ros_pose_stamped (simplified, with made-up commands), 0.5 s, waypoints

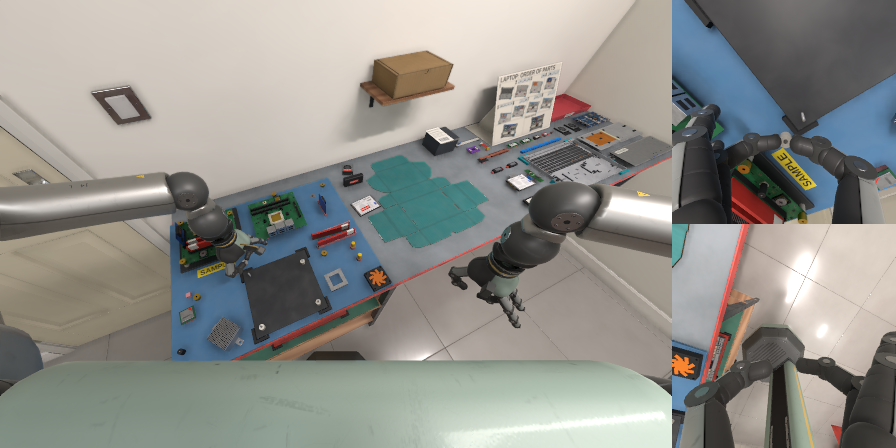R 318 -341 130, -3 -5 -100, -60 -80 6, 23, tips 0 -21 129, 23 103 129, 0 20 131, -23 103 129. L 434 275 67, 6 -1 -100, -95 30 -6, 8, tips 0 15 129, 23 -78 145, 0 -10 131, -23 -79 145. Base. Head 0 54. Camera 126 0 692, 58 0 -81, 0 -100 0
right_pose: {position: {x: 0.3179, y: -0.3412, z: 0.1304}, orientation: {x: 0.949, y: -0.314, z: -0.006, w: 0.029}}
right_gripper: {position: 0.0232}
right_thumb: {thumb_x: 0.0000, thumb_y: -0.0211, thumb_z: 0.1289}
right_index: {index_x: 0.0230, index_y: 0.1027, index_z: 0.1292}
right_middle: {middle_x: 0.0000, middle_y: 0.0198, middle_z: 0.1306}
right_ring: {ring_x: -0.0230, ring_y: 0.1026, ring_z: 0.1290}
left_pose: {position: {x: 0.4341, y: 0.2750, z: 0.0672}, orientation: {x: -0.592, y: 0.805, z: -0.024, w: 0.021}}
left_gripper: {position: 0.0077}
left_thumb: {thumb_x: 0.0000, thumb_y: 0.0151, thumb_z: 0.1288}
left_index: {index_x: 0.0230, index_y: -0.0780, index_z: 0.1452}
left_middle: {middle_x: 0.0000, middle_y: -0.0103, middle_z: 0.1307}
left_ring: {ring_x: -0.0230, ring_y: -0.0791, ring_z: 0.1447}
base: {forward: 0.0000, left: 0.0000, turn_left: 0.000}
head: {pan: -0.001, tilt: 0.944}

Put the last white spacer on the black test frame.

right_pose: {position: {x: 0.3186, y: -0.3414, z: 0.1306}, orientation: {x: 0.949, y: -0.314, z: -0.006, w: 0.028}}
right_gripper: {position: 0.0235}
right_thumb: {thumb_x: 0.0000, thumb_y: -0.0217, thumb_z: 0.1289}
right_index: {index_x: 0.0230, index_y: 0.1027, index_z: 0.1293}
right_middle: {middle_x: 0.0000, middle_y: 0.0204, middle_z: 0.1302}
right_ring: {ring_x: -0.0230, ring_y: 0.1028, ring_z: 0.1292}
left_pose: {position: {x: 0.4106, y: 0.2667, z: 0.0555}, orientation: {x: -0.567, y: 0.823, z: -0.024, w: 0.020}}
left_gripper: {position: 0.0000}
left_thumb: {thumb_x: 0.0000, thumb_y: 0.0096, thumb_z: 0.1258}
left_index: {index_x: 0.0230, index_y: -0.0776, index_z: 0.1454}
left_middle: {middle_x: 0.0000, middle_y: -0.0023, middle_z: 0.1257}
left_ring: {ring_x: -0.0230, ring_y: -0.0779, ring_z: 0.1454}
base: {forward: 0.0000, left: 0.0000, turn_left: -0.001}
